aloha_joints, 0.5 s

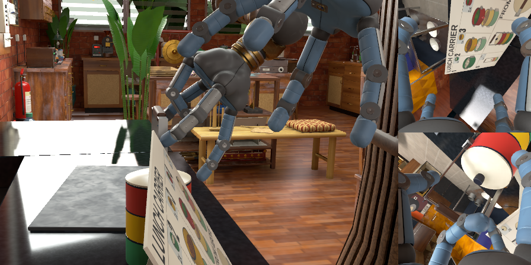R joints -26 57 -92 75 10 -87 12, 540 396 246, 73 12 -67, -16 99 1, 124, tips 0 -70 179, 109 0 179, 1 74 180, 26 0 113. L joints 106 108 -136 127 14 -30 136, 413 703 355, 54 29 -79, -27 -83 -49, 195, tips 0 110 179, 110 0 179, 0 -110 179, -110 0 179. Torso joints 602. Camera 509 1239 404, -3 -98 -19, -100 3 2
[1.856, 1.887, -2.369, 2.215, 0.244, -0.532, 2.381, 1.00, 0.000, 0.110, 0.179, 0.110, 0.000, 0.179, 0.000, -0.110, 0.179, -0.110, 0.000, 0.179, -0.449, 0.988, -1.614, 1.313, 0.172, -1.517, 0.205, 0.63, 0.000, -0.070, 0.179, 0.109, 0.000, 0.179, 0.001, 0.074, 0.180, 0.026, 0.000, 0.113, 0.602]

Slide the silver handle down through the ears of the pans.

[1.856, 1.886, -2.370, 2.214, 0.243, -0.533, 2.381, 1.00, 0.000, 0.110, 0.179, 0.110, 0.000, 0.179, 0.000, -0.110, 0.179, -0.110, 0.000, 0.179, -0.478, 0.950, -1.627, 1.222, 0.142, -1.444, 0.234, 0.56, 0.000, -0.052, 0.176, 0.109, 0.000, 0.179, 0.000, 0.051, 0.177, 0.026, 0.000, 0.113, 0.602]
